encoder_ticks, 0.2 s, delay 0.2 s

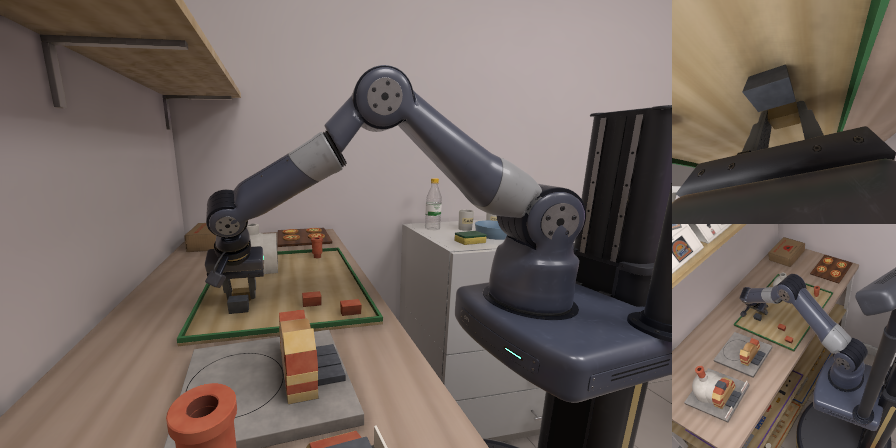R joints 15 60 59 -30 60 -83, 611 -244 25, -4 -43 -90, 99 -11 1, 39. Torso joints 516. Base. Camera 592 465 335, -27 -94 -22, -96 28 -1
2217,2734,2720,1711,2729,1101,39,516,0,0,2048

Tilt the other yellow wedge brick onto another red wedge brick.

2219,2693,2730,1768,2755,1052,33,517,0,0,2048
